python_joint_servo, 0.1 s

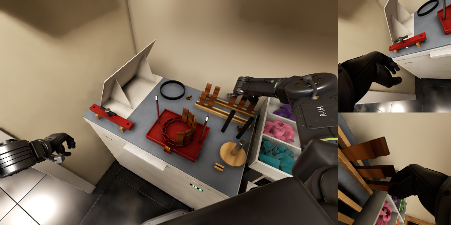R joints 75 51 -121 54 49 -59 68, 508 -601 115, -41 -40 -82, 71 -71 0, 9, tips 12 27 104, 20 48 106, 6 49 105, -8 33 49, -18 34 43. L joints 92 71 -123 124 32 -44 71, 453 260 193, 0 0 -100, -98 18 0, 14, tips 12 -26 104, 20 -53 105, 6 -53 106, -9 -33 56, -18 -33 50. Torso joints 907. Base. Head -17 52. Camera 127 -22 720, 58 -17 -79, -29 -96 0
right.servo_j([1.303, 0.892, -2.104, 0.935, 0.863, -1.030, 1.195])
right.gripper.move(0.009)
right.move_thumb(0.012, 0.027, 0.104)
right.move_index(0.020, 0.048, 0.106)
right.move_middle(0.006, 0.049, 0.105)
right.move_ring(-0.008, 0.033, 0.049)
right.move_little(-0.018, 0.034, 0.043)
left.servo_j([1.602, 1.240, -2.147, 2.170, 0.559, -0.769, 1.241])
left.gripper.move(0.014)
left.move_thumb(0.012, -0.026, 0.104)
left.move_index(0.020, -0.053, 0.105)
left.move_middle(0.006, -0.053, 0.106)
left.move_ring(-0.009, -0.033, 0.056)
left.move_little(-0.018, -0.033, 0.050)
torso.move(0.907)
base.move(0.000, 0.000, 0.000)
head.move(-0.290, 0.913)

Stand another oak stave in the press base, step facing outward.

right.servo_j([1.456, 1.026, -2.146, 1.181, 0.787, -1.091, 1.164])
right.gripper.move(0.000)
right.move_thumb(0.014, 0.042, 0.100)
right.move_index(0.018, 0.040, 0.103)
right.move_middle(0.004, 0.044, 0.102)
right.move_ring(-0.008, 0.034, 0.048)
left.servo_j([1.600, 1.241, -2.148, 2.170, 0.555, -0.768, 1.243])
left.gripper.move(0.015)
left.move_thumb(0.012, -0.025, 0.105)
left.move_middle(0.006, -0.052, 0.106)
left.move_little(-0.017, -0.033, 0.050)
head.move(-0.288, 0.913)
